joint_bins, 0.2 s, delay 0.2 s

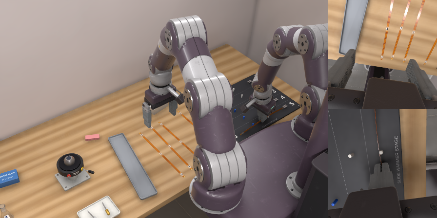R joints 24 36 73 54 -53 17 112, 382 -390 22, 1 -26 -97, -100 -7 1, 1. L joints -17 36 17 93 0 35 17, 466 64 211, 0 0 -100, 0 -100 0, 94. Torso joints 818. Camera -359 665 1170, 59 -44 -67, -59 -81 1

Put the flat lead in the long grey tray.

128 120 127 136 131 129 125 0 128 128 128 128 128 128 128 255 128
